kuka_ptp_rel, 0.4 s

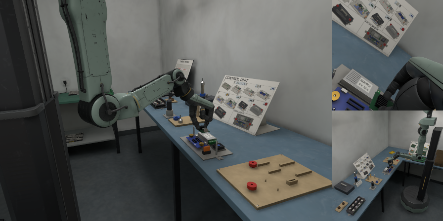R joints -32 -7 111 -20 -70 30, 491 197 913, 4 -1 -100, 100 5 4, 6, tips 19 38 148, 21 73 150, 8 54 76, -13 52 68. Torso joints 783. Base. Camera 121 -662 1255, 22 93 -27, 97 -25 -5

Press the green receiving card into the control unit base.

PTP_REL {A1 -6.22, A2 2.03, A3 -9.48, A4 -4.17, A5 4.19, A6 9.20}
GRIP(0.0)
